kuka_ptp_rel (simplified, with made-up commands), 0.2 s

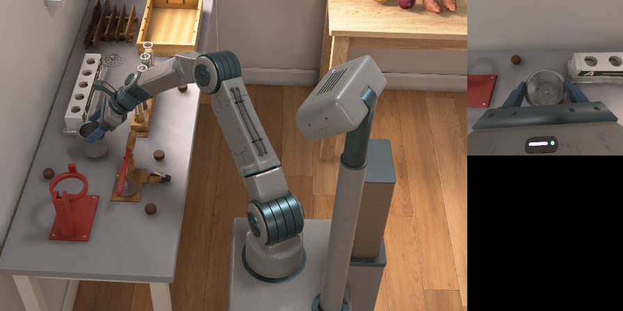R joints 64 49 23 86 45 28 87, 602 -430 101, 70 5 -71, 7 -100 0, 79. Torso joints 485. Base. Camera 109 1110 1598, 3 -69 -72, -100 -4 -1

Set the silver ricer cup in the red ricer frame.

PTP_REL {A1 -0.02, A2 -3.79, A3 0.08, A4 1.35, A5 -2.14, A6 5.44, A7 -0.79}
GRIP(68.7)
